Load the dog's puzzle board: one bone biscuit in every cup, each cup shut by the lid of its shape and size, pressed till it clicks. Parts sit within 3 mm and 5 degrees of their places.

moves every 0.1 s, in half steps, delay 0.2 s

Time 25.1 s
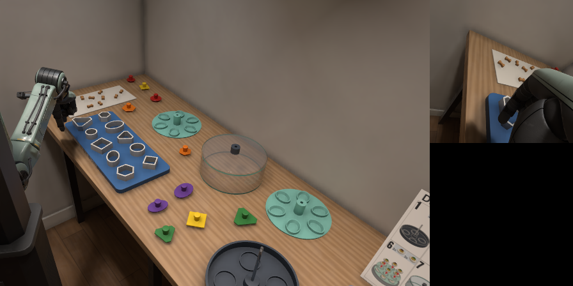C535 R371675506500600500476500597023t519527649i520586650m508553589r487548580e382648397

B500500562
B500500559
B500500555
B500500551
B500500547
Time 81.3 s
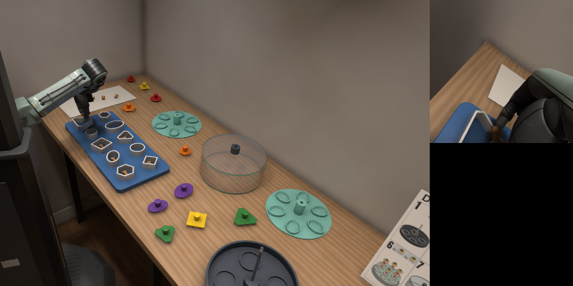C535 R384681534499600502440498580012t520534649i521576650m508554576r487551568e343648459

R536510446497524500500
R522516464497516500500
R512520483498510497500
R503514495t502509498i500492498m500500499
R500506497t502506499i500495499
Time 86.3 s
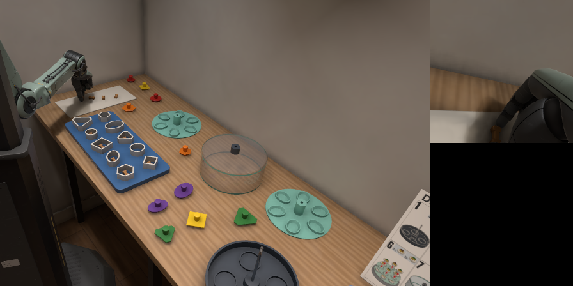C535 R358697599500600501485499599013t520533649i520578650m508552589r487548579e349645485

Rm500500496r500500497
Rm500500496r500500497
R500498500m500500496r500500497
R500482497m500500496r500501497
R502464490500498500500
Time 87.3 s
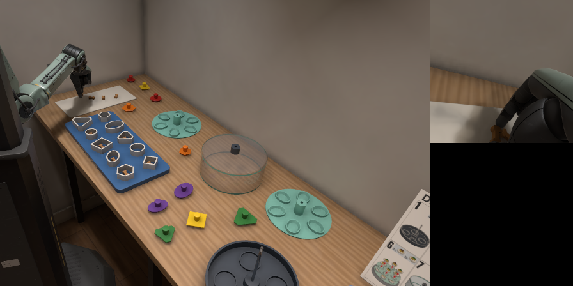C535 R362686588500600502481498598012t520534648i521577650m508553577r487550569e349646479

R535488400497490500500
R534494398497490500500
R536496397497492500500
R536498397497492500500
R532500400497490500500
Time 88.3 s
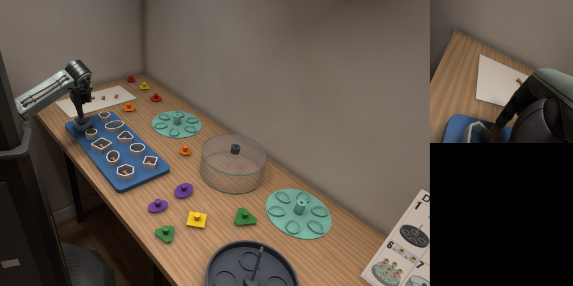C535 R379683538500600502466498594012t520534648i521577650m508554576r486552567e336647451

hold
hold
hold
R499504498500498500500t501508498i501492498
R498508497t500503500i500497500
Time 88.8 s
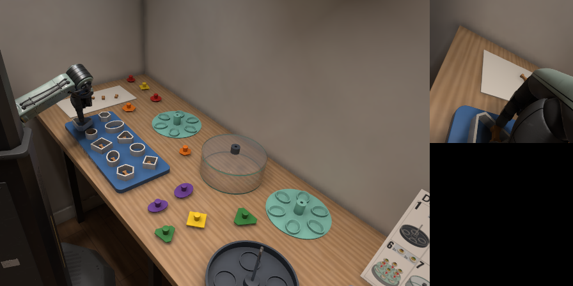C535 R380685536500600501466499594012t520534648i521577650m508554576r486552567e334647451

Rt500499500i500501500
hold
Rt500499500
R500498500i500501500
R500496500t500497500i499503500
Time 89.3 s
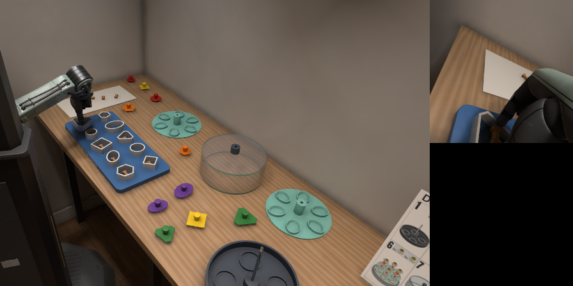C535 R379686536500600501465499594015t520532649i521579650m508554576r486552567e334647451

R500494503t500494500i499507500m500499504r500499503
R499486511500496500500t500495500m500498508r500499506
R499480524500490500500m500498509r500499506
R494484551500480500500m499500507r500499507
R489492576500470500500m499501505r501499506
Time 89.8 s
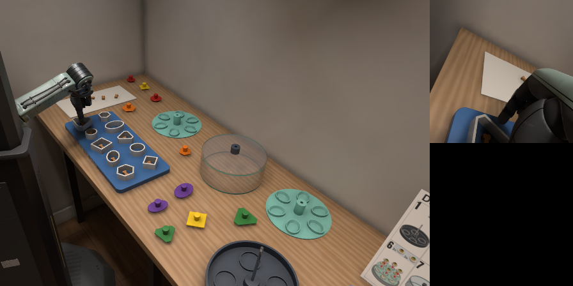C535 R379684537500600501463499593023t519527649i520585650m508552582r486550572e335647451

R485496587500466500500m500500503r501498505
R484498589501466502500m500500503
R484500589501464502500
R484500589501464502500
R486502591501464502500
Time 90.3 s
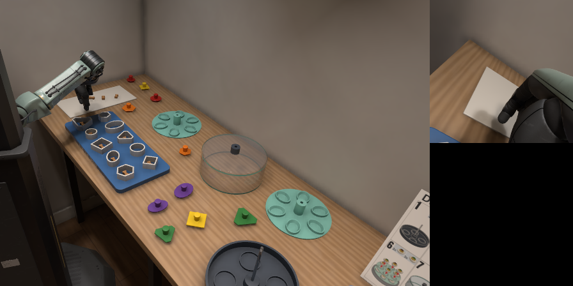C535 R376682558500600501438499578024t519526649i520586650m508552589r487548579e349647467

R486506591501464502500
R486510591500464500500
R486512588502466499500
R487516580503468500500
R487520570503470500500
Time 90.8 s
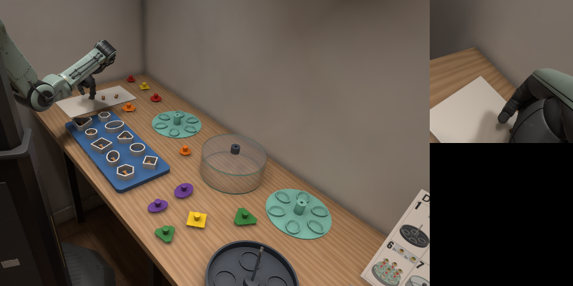C535 R371684583499600499415500552024t519526649i520586650m508552589r487548579e361641493

R489524560503474500500
R493532546501478502500
R495536532500482500500
R497532515
R500524503
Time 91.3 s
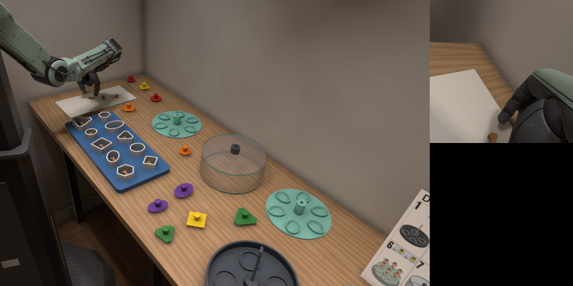C535 R368691600498600499404499529024t519526649i520586650m508552589r487548579e367628516

R502512499503500500500
hold
hold
hold
R500504500t500503500i500496500
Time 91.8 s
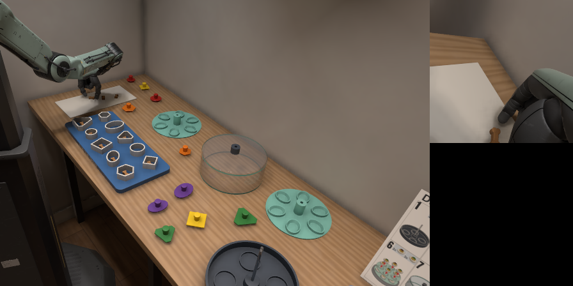C535 R368695601499600500404499526024t519526649i520586650m508552589r487548579e368625519

R500508500t500505500i500494500
Rt500505500i500494500
Rt500504500i500494500
Rt500504500i501494500
Rt500504500i501494500
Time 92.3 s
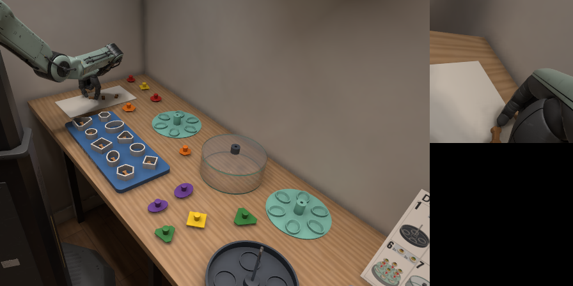C535 R368697601499600500404499527016t520531649i520581650m508552589r487548579e368625519

Rt500501500i500498500
Rt500504499i500495498m500500499r500500499
Rt501508498i501491497m500500496r500500497
Rt501511497i502490497r500500496
Ri501491498m500500496
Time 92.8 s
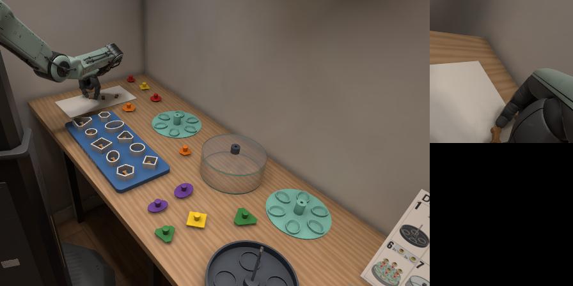C535 R368697601499600500404499527013t520532649i521577650m508552589r487548579e368625519

Ri501490498m500500496r500500497
R500496500m500500496r500500497
R502480499500502500500m500500496r500500497
R507464492500506500500m500500496r500501497
R519458472500514500500m500500496r500501497
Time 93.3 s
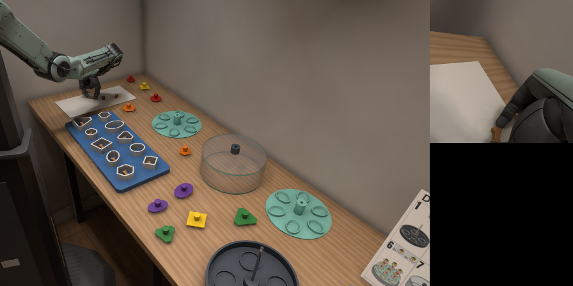C535 R368696601499600500404499527012t520533648i521576650m508552582r487548573e368625519

R531460452500522500500
R541464436500528500500m500501497r500501497
R553472422500530500500
R558478413498532501500
R560484408498534501500m500501499r499502499
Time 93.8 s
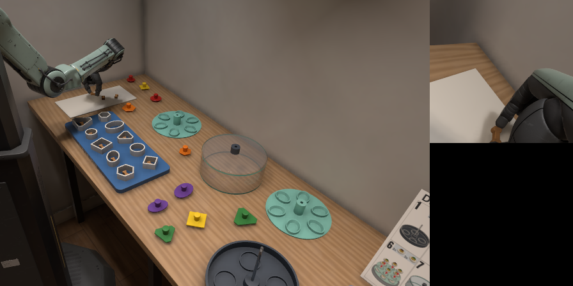C535 R376685590499600501410499544012t520533648i521576650m508553577r487550569e367634506

R562490407497536500500
R562494407497536500500
R562496407497534500500
R562500407497534500500
R563502409499534498500
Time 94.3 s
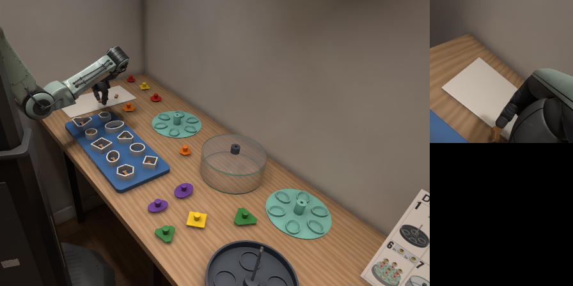C535 R393681565499600502429498571013t520533648i521576650m508554576r486552568e364643485

R563502409499534498500
R558502413497532500500
R551506423497530500500
R539512443497524500500
R524520466499514498500
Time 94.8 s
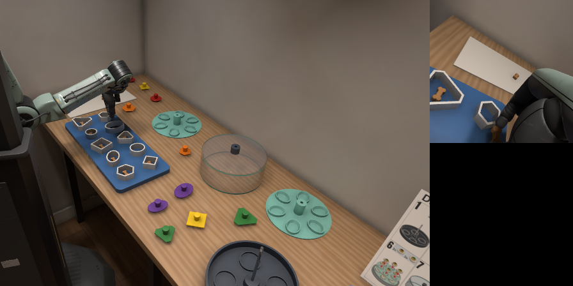C535 R409681541499600502454498589013t520533648i521576650m508554576r486552568e359646470

R510520484499506498500
R503510495
hold
R500500500
hold
R500502500t501505499i501494498
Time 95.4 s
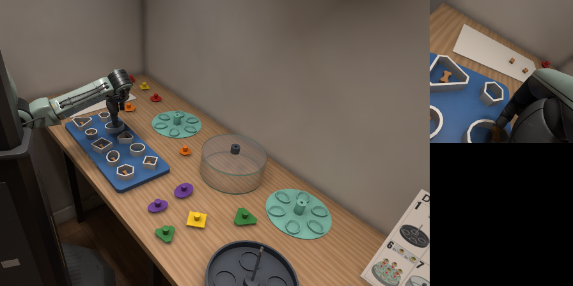C535 R414685534500600501463499593013t520533648i521576650m508554576r486552568e356647467

R497506500t500501500i500499500
R497508500t500499500i500501500
hold
Rt500499500i500501500
Rt500499500i500501500
R500498500t500496500i499504500
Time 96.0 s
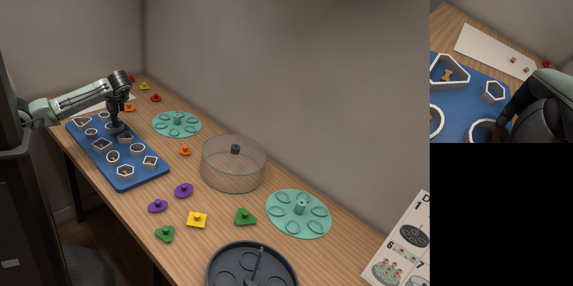C535 R413686534500600501463499593016t520531649i521578651m508554576r486552568e356647467

R500496500t500493500i499508499m500498504r500498505
R498490504t500495500i499507499m500499504r500499506
R494480515500502500500t500498500i500504500m500499510r500499506
R486478537500508500500t500501500m500499509r501499506
R473488565500512500500m500500507r501499505
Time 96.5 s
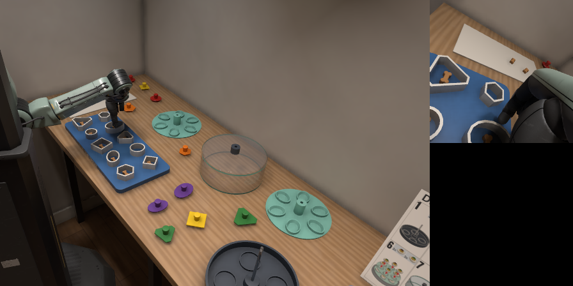C535 R413685535500600501463499593025t520525649i520586650m508553579r486550572e356647467

R461496585500514500500i500499500r500498505
R457498593500516500500m500500502
R455498595502516499500m500500502
R455500595503516500500
R455502595503518500500
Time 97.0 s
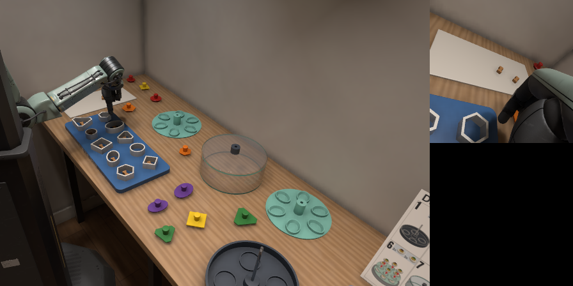C535 R404682555500600500475500597023t520526649i520586650m508552588r486548580e356647470

R457502596503518500500
R457506596503516500500
R457510596502516499500
R457516593502516499500
R458522592503516500500
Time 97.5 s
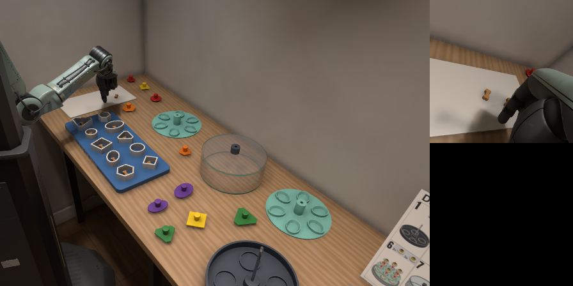C535 R392683581500600500490500600023t520526649i520586650m508552589r486548580e356645479

R463530581503516500500
R469540563503514500500
R480544539502510499500
R493538516
R500526503
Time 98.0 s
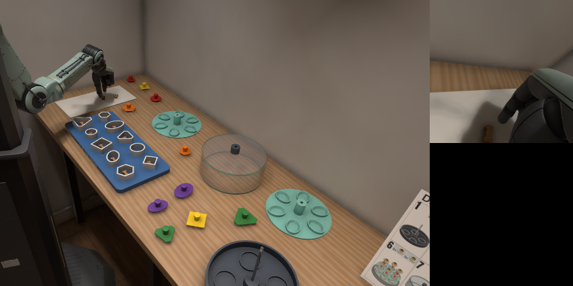C535 R382691603500600500504500600023t520526649i520586650m508552589r486548580e356642491

R500512497503500500500
hold
R500500500
hold
R501502502t500503500i500496500
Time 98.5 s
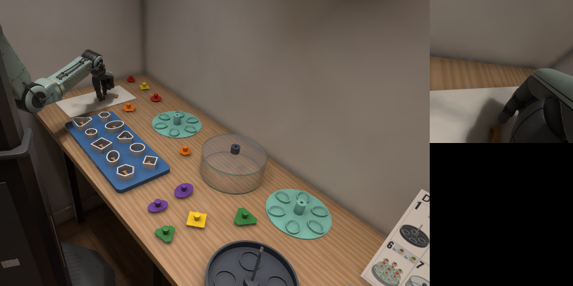C535 R382696604500600501505499600023t520526649i520586650m508552589r486548580e355642492

R502506503t500505500i501494500
R502508503i501494500
Rt500504500i501494500
Rt500504500i500494500
Ri500494500
Rt500501499i500497499
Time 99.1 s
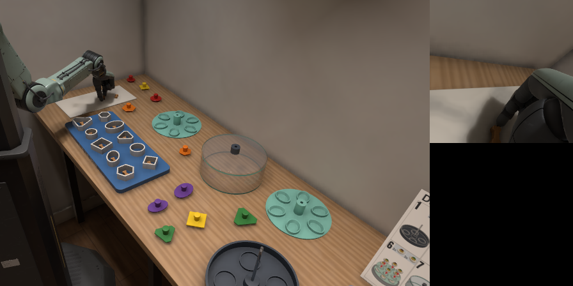C535 R382697604500600501505499600016t520531649i521579650m508552589r486548580e356642492

Rt500505499i501494498m500500499r500501498
Rt500509498i501491497m500500496r501500496
Rt500511498i501491498
Ri501490498m500500496r500500496
Rt501511498m500500496r500500497
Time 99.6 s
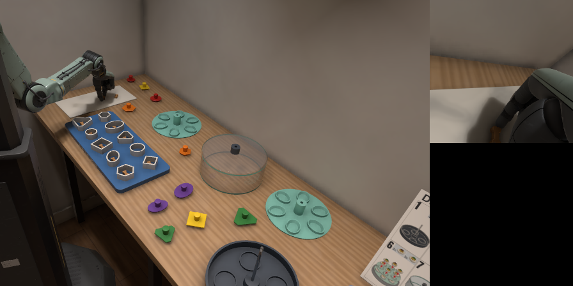C535 R382697604500600501505499600013t520532649i521576650m508553588r486549578e356642492

Rm500500496r500500497
Rm500500496r500501497
R500494497
R500478497500498500500m500500496r500501497
R506460485500494500500
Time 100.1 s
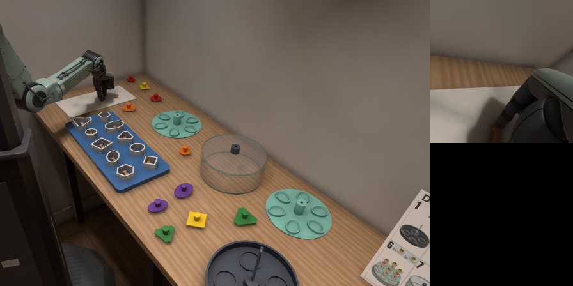C535 R382697604500600501505499600012t520533649i521576650m508553581r487548572e356642492

R515450455500488500500i502490497m500500497r500501497
R522452426500482500500m500501498
R527460409500478500500
R531472401498478501500m500501499r500502499
R531482398498478501500
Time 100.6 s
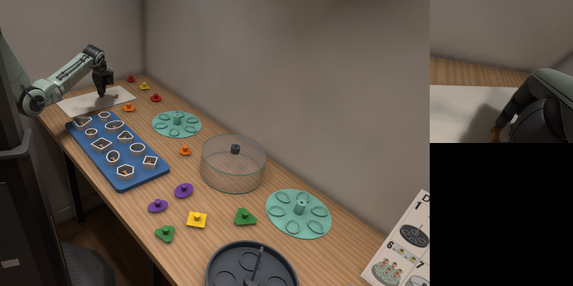C535 R385687595501600502497498600013t520533649i521576650m508553577r487550568e356644486

R531488398498476501500
R531492398497476500500
R532498403497478500500
R528504413497482502500
R522510434497486502500
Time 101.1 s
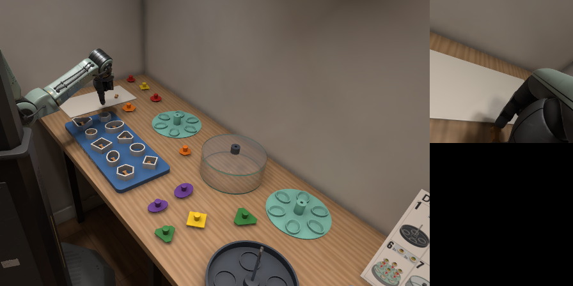C535 R393681567500600502475498597013t520533649i521576650m508554576r487552567e354647473

R511518463497490500500
R505522483
Rt500507498i500494498
Rt500504499i500496499m500500501r500499501
Rm500499502r500499502
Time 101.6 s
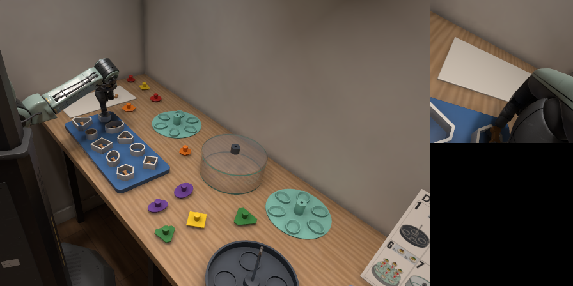C535 R398685552500600502464498593013t520533649i521576650m508554576r487552567e352647468

Rm500499503r500498503
R500502500t500503499i500497499m500500501r500500501
R500506500500498500500t500501500i500499500m500501499r500501499
R502506499500496500500t500499500i500501500r500501498
R502504499
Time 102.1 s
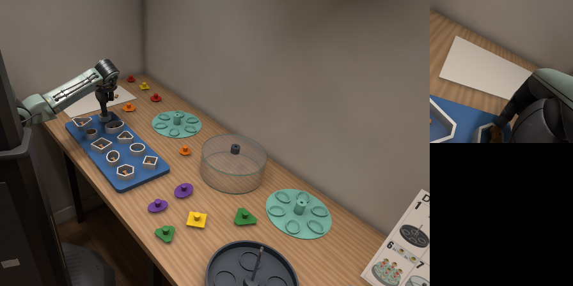C535 R398685552500600501465499593014t520532649i521577650m509553578r487550570e352647468

Rt500499500i500501500m500500499
R500500500t500499500i500501500
R500498500t500496500i499504500
R500496500t500494500i499507500m500499505r500498504
R498492504t500496500m500500507r500497507
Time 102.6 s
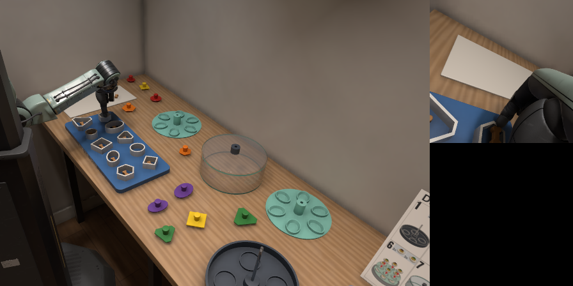C535 R398686552500600501463499593017t519530649i520579650m509554576r487551568e353647468

R498482514500502500500t500499500m499500507r500497508
R498480532500504500500m499501505r500499507
R496486559500504500500
R497494582m500500503r500500503
R498498594500502500500
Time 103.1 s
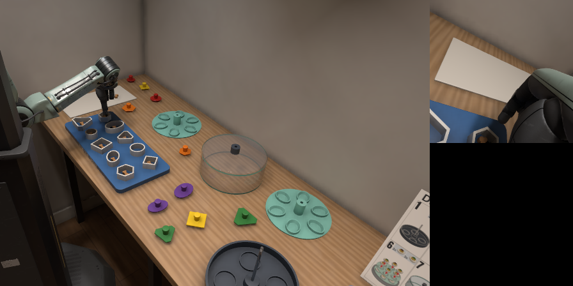C535 R398683556500600501464499593024t519526649i520586650m508553584r487548577e354647470

R498500597m500500502r500500501
R496502598503504500500m500500502
R496506598503504500500m500500502
R496510598
R498516597502502499500m500499502
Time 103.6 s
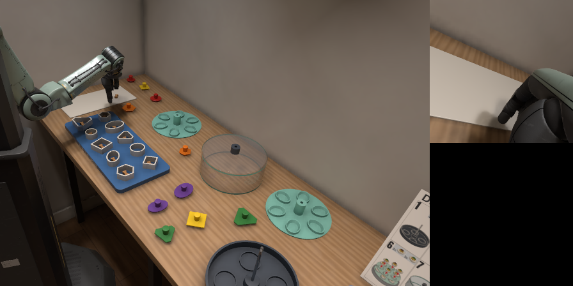C535 R397683580499600500467500594024t519526649i520586651m508553587r487548580e363643485

R497522592502504499500
R497530582
R499538560
R500540536
R500534516504502499500
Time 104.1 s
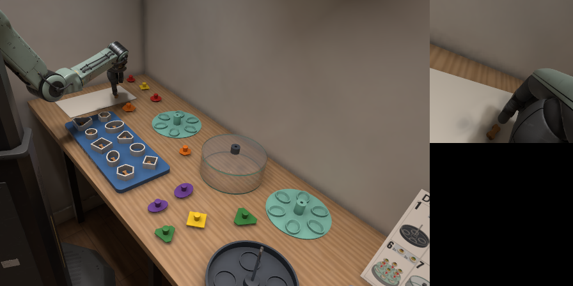C535 R396688606499600500468500595024t519526649i520586651m508552590r487548580e369635504

R500524503
hold
hold
R502500499500500500500
hold
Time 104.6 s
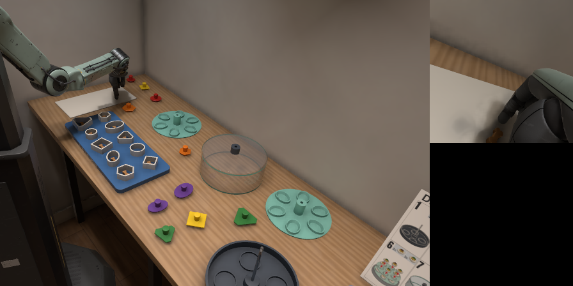C535 R396695611500600501469499595024t519526649i520586651m508552590r487548580e369633507

R500502500t500503500i500495500
R500506500t500505500i501493500
R501506502t500505500i501493500
R501504502t500505500i501493500
Rt500504500i501493500
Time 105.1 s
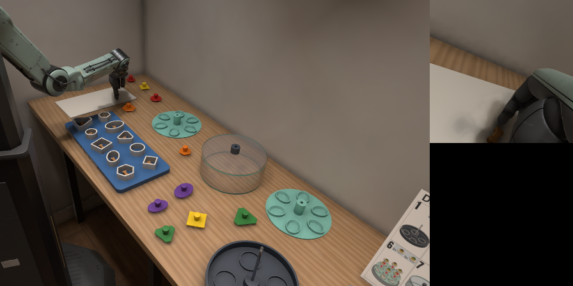C535 R396696611499600501469499595019t519529649i520582651m508552590r487548580e369633507

Rt500501500i500495500
Rt500503499i500495498m500500499
Rt501508498i501492497m500500497r500500497
Rt501511497i502490496m500499496r500500496
Ri501491497m500500496
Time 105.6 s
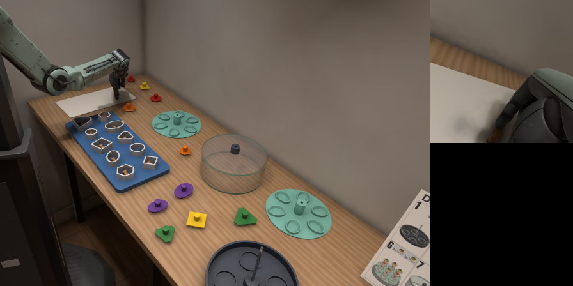C535 R396696611499600501469499595014t519531649i521576651m508552590r487548580e370632507

Rt501511498i501491498m500500496r500500496
Rm500500496
R500500500m500500496r500500497
R500494500500502500500m500500496r500501497
R502480499500504500500
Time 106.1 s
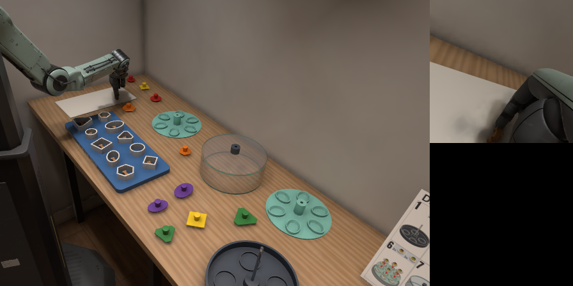C535 R396697611500600501469499595012t519532649i521576650m508552583r487548574e370632507

R504466492500510500500i502490497m500500496r500501497
R508460475500522500500
R516462459500532500500m500501497r500501497
R521470450500536500500
R523478446500536500500
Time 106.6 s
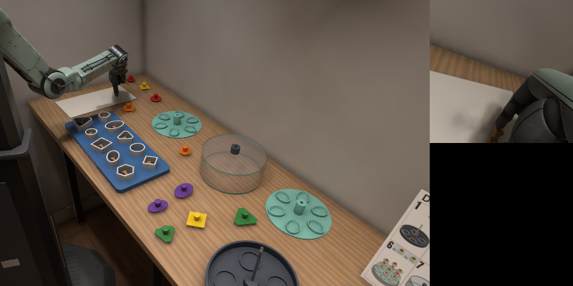C535 R397690608500600501478499598012t519533649i521575650m508552578r487549570e368635503

R523484443500536500500m500501499r499502499
R523486443499536498500
R523488443497536500500
R523492443498536501500t503511498i501491498
R525494442500536500500
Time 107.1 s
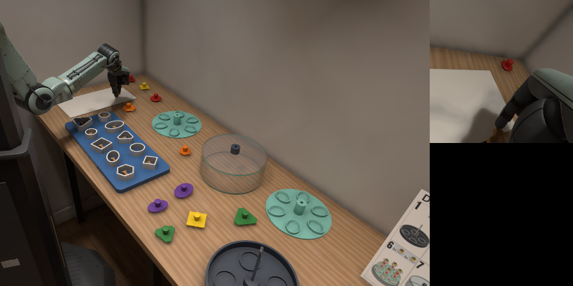C535 R403684594500600502512498599013t519532649i521575650m508554576r486552567e361642489

R525494442499536498500
R525494442497536500500
R525496442497536500500
R525498442499536498500
R525500442499536498500
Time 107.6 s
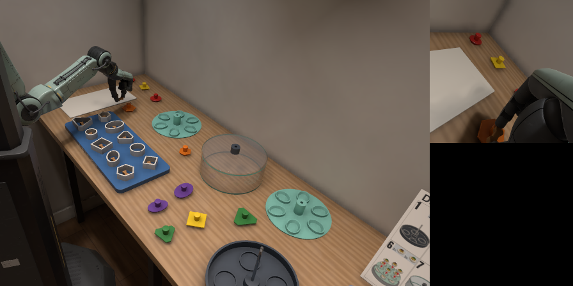C535 R410682577500600502546498589013t520533649i521576650m508554575r486552567e355646477

R525500442500536500500
R525500442500536500500
R525502442497536500500
R525502442497538500500
R523502443497536500500
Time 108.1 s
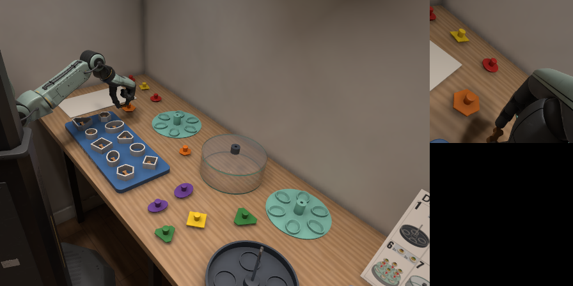C535 R417681561501600502573498568013t520533649i521576650m508554575r486552567e350647468

R523500443499536498500
R525500442499536498500
R525500442497536500500
R525500442498536501500
R526502443500536500500
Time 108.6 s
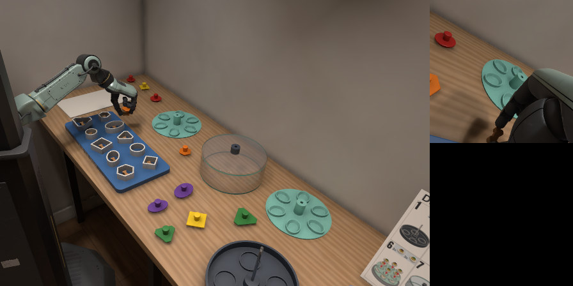C535 R424681545501600501592498539013t520533649i521576650m508554575r486552567e346648463

R525502442499536498500
R523500443497536500500
R523500443497536500500
R526500443497536500500
R526500443500536500500
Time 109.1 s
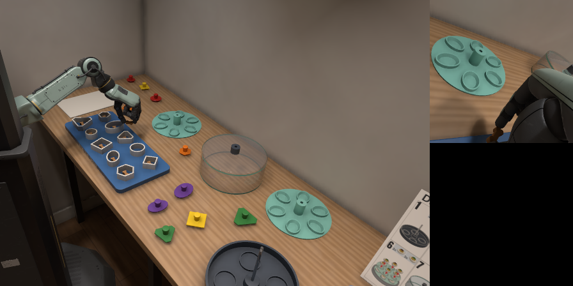C535 R431682529501600501600499505013t520533649i521576650m508554575r486552567e345648461

R526500443500536500500
R523500443497536500500
R525498442497536500500
R525500442497536500500
R523502446497534500500
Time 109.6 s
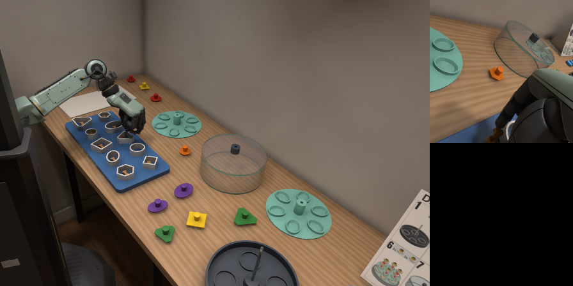C535 R438681513501600500596499471013t520533649i521576650m508554575r486552567e346648462

R519506454500530500500
R515510465500524500500
R508516478497516500500
R505516491497508500500
R500510497
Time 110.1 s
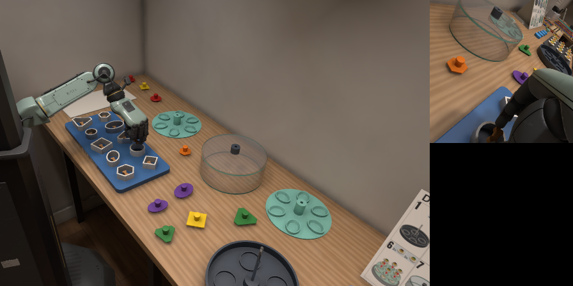C535 R444683499501600500583499444013t520533649i521576650m508554575r486552567e348648463

hold
hold
hold
R500504503t501506498i501494498
R500508503t500501500i500499500
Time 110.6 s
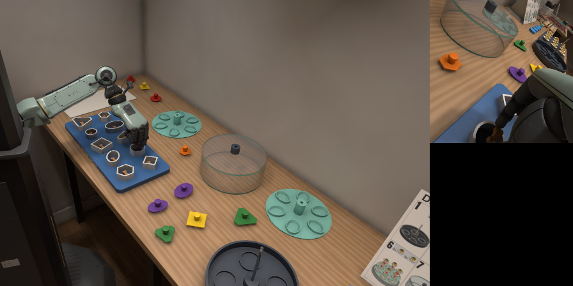C535 R444685498501600499581499441013t520533649i521576650m508554575r486552567e349648464

Rt500499500i500501500
hold
Rt500499500i500501500
R500498500i500501500
Rt500496500i499504500
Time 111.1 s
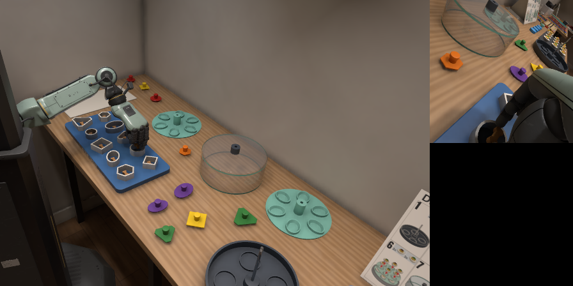C535 R444686498501600499581499441016t520531649i521578651m508554575r486552567e349648463

R498494501t500494500i499508500m500499506r500498505
R493484495500496500500t500495500m500499507r501496508
R483478488500492500500t500499500m500500507r501497509
R459482474500486500500i499501499m500500507r500499507
R434488463501478502500m500500506r500500505
